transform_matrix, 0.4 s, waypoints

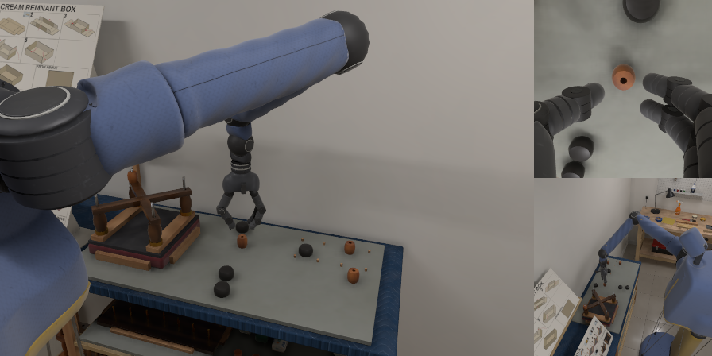R 766 -235 103, 0 0 -100, 50 -87 0, 38, tips 0 -31 176, 15 30 178, -15 30 178. Base. Camera -352 -666 801, 87 27 -41, 30 -95 1
matrix: 0.867 0.498 -0.004 0.766 0.498 -0.867 0.001 -0.235 -0.003 -0.002 -1.000 0.103; gripper: 0.038; thumb: 0.000 -0.031 0.176; index: 0.015 0.030 0.178; middle: -0.015 0.030 0.178
base: 0.000 0.000 0.000

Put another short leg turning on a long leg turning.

matrix: 0.867 0.498 -0.003 0.765 0.498 -0.867 0.001 -0.234 -0.003 -0.002 -1.000 0.054; thumb: 0.000 -0.029 0.176; index: 0.015 0.028 0.178; middle: -0.015 0.029 0.178
